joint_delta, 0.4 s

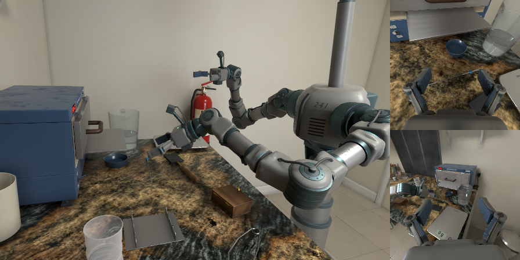R joints 24 56 30 137 -101 64 10, 447 -317 286, 88 48 -7, 48 -88 4, 96. L joints 77 22 -66 94 -150 63 53, 689 -3 73, 81 -32 -50, -33 -94 6, 96. Torso joints 271. Base. Camera 761 778 376, -25 -92 -29, -97 24 6

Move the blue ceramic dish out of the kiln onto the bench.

R499499499501499500499500 L510485466480476495507500 B500500500
